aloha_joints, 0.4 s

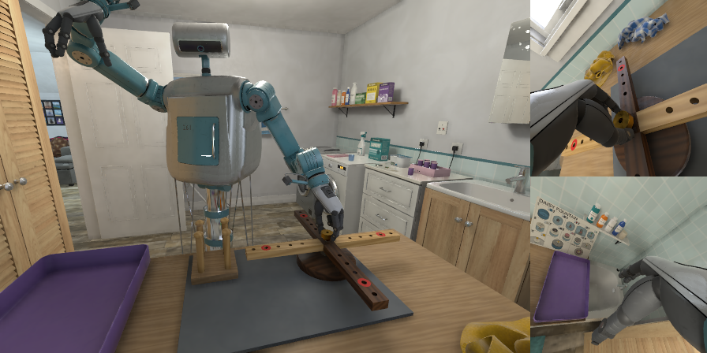R joints 123 20 -79 88 -96 99 -113, 469 -58 570, 0 0 -100, 100 0 0, 96, tips 15 -12 123, 21 106 124, 4 106 125. L joints -23 22 35 119 12 -75 34, 274 542 103, 0 1 -100, -62 -79 -1, 17, tips 16 -25 124, 15 -69 125, 6 -44 72. Torso joints 459. Base. Camera 914 590 431, -91 -34 -25, -35 94 0
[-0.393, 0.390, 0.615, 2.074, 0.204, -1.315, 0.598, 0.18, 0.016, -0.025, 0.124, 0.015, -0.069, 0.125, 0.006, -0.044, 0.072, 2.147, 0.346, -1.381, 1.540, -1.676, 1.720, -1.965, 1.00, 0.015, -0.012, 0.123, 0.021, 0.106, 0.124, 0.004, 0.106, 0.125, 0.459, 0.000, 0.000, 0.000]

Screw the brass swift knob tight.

[-0.713, 0.748, 0.684, 1.837, 1.169, -0.885, -0.346, 0.01, 0.016, -0.043, 0.119, 0.017, -0.052, 0.120, 0.006, -0.044, 0.067, 2.147, 0.348, -1.381, 1.543, -1.677, 1.720, -1.964, 1.00, 0.015, -0.012, 0.123, 0.021, 0.106, 0.124, 0.004, 0.106, 0.125, 0.460, 0.000, 0.000, 0.000]
